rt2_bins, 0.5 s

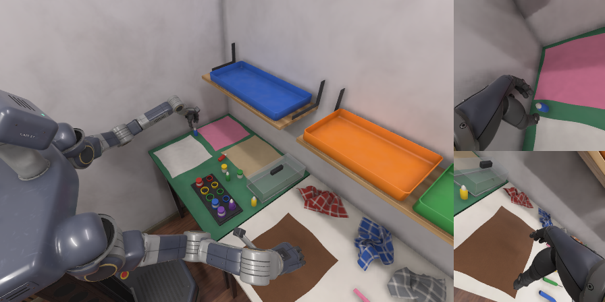R 479 -431 163, 0 0 -100, 100 0 0, 96, tips 15 -12 123, 21 106 124, 4 106 125, -13 107 122, -28 104 102. L 646 461 93, 0 0 -100, -79 -62 0, 44, tips 15 -17 124, 24 -76 125, 6 -76 125, -10 -40 66, -21 -39 60. Base. Camera 233 -584 915, 37 62 -69, 82 -56 -6

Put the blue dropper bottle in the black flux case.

0 128 128 128 128 128 128 0 128 128 128 128 128 128 128 128 128 128 128 128 128 128 128 129 129 106 128 128 128 138 128 128 128 128 128 128 128 128 128 128 128 128 128 128 128 128 128 128
